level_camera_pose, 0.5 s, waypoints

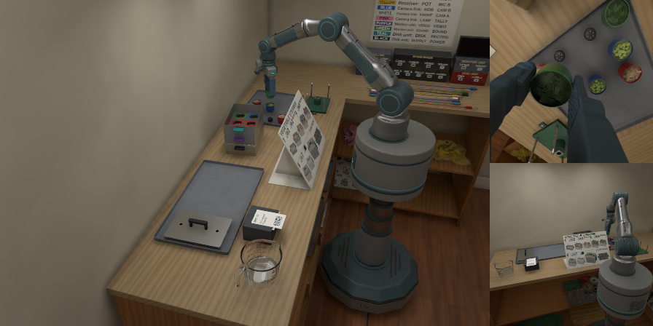R 95 941 1998, 1 100 0, -30 0 95, 46. Base. Camera 1116, -2 58 82, 100 3 0
R524735749501600500470500595046 B500500500

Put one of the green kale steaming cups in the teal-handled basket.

R487729716501600500470500596040
